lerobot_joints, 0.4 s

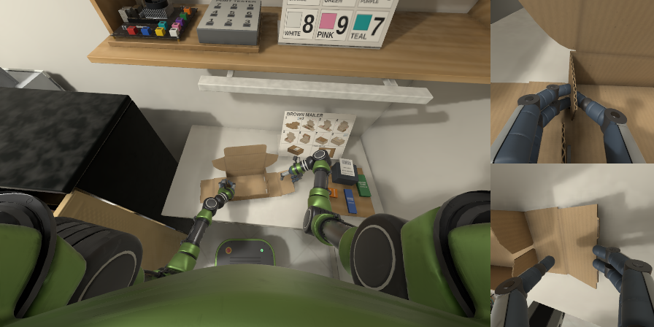R joints 20 14 68 51 -106 68, 503 -252 68, -2 27 -96, 10 -96 -27, 57, tips 0 -35 146, 12 38 147, -12 38 147. L joints -13 -16 84 77 -27 24, 495 105 40, 82 4 -57, 5 -100 0, 0, tips 0 6 144, 12 -8 145, -12 -7 146. Torso joints 761. Base. Head 0 60. Camera 96 -2 950, 50 0 -87, 0 -100 0
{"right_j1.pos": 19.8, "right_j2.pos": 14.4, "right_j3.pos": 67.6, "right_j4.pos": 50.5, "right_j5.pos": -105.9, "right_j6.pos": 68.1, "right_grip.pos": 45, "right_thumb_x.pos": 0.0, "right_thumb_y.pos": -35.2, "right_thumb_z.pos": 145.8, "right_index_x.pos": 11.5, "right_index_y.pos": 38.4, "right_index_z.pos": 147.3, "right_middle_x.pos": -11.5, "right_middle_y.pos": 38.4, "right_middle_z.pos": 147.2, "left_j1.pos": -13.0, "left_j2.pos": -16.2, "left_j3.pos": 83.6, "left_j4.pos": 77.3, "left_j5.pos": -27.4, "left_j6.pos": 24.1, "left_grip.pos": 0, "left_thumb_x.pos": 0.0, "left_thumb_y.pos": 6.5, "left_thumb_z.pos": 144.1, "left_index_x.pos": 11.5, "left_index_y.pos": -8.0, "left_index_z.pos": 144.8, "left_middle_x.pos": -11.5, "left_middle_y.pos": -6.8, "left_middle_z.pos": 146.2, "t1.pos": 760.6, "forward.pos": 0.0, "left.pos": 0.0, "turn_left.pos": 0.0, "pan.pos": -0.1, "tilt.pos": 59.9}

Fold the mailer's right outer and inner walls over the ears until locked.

{"right_j1.pos": 17.2, "right_j2.pos": 12.3, "right_j3.pos": 73.7, "right_j4.pos": 52.8, "right_j5.pos": -106.7, "right_j6.pos": 73.1, "right_grip.pos": 30, "right_thumb_x.pos": 0.0, "right_thumb_y.pos": -35.0, "right_thumb_z.pos": 145.9, "right_index_x.pos": 11.5, "right_index_y.pos": 26.1, "right_index_z.pos": 144.7, "right_middle_x.pos": -11.5, "right_middle_y.pos": 26.2, "right_middle_z.pos": 144.8, "left_j1.pos": -13.0, "left_j2.pos": -15.6, "left_j3.pos": 81.5, "left_j4.pos": 81.0, "left_j5.pos": -27.3, "left_j6.pos": 19.6, "left_grip.pos": 0, "left_thumb_x.pos": 0.0, "left_thumb_y.pos": -20.2, "left_thumb_z.pos": 126.9, "left_index_x.pos": 11.5, "left_index_y.pos": 14.8, "left_index_z.pos": 133.7, "left_middle_x.pos": -11.5, "left_middle_y.pos": 15.1, "left_middle_z.pos": 134.2, "t1.pos": 759.7, "forward.pos": 0.1, "left.pos": 0.2, "turn_left.pos": 0.0, "pan.pos": -0.1, "tilt.pos": 59.9}
